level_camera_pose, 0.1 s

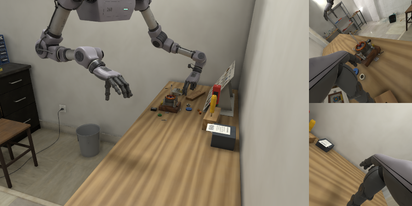R -143 371 883, 25 93 -26, 85 -34 -40, 96, tips 15 -12 123, 26 105 124, 5 106 125, -16 106 122, -40 102 103. L 256 568 1477, 0 100 0, 60 0 80, 96, tips 15 11 123, 26 -105 124, 5 -105 125, -11 -40 66, -27 -38 59. Base. Camera 658, 1 41 91, 100 -3 0
R464593471525593474585466460096t500500500i500500500m500500500r500500500l500500500 L564642619500600500560500580096t500500500i500500500m500500500r500500500l500500500 B500500500

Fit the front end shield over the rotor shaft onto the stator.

L564644619500600501560499580096t500501500i500499500
